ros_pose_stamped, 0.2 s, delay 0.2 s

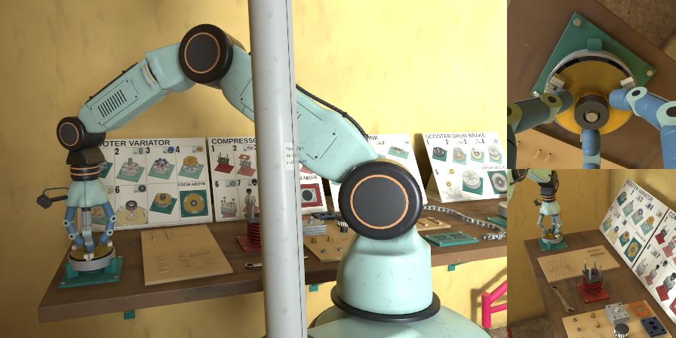R 421 424 78, 1 0 -100, 99 -10 1, 38, tips 0 -27 146, 23 13 147, -23 13 146. Base. Camera -444 421 411, 88 -42 -20, -43 -90 1
pose: {position: {x: 0.4211, y: 0.4236, z: 0.0784}, orientation: {x: 0.742, y: 0.670, z: 0.003, w: 0.002}}
gripper: {position: 0.0382}
thumb: {thumb_x: 0.0000, thumb_y: -0.0274, thumb_z: 0.1464}
index: {index_x: 0.0234, index_y: 0.0133, index_z: 0.1466}
middle: {middle_x: -0.0234, middle_y: 0.0133, middle_z: 0.1464}
base: {forward: 0.0000, left: 0.0000, turn_left: 0.000}

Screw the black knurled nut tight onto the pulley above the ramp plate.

pose: {position: {x: 0.4218, y: 0.4235, z: 0.0786}, orientation: {x: 0.385, y: 0.923, z: 0.001, w: 0.004}}
gripper: {position: 0.0381}
thumb: {thumb_x: 0.0000, thumb_y: -0.0266, thumb_z: 0.1464}
index: {index_x: 0.0230, index_y: 0.0134, index_z: 0.1465}
middle: {middle_x: -0.0235, middle_y: 0.0131, middle_z: 0.1463}
